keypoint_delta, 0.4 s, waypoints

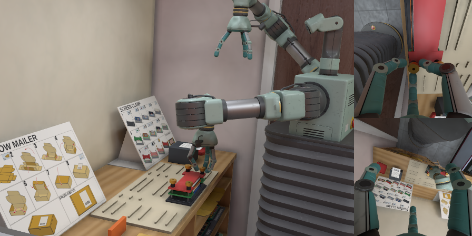R 244 65 1636, 0 100 0, -53 0 -85, 142, tips 0 -82 147, 71 41 147, -71 41 147. L 126 488 1469, 0 100 0, -99 0 -16, 31, tips 0 23 146, 20 -12 146, -21 -12 146. Base. Camera 577, 1 20 98, 100 -6 0

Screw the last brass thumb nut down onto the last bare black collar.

R500500500 L499500500532500472469500530t500495500i495503500m503502501 B500500500
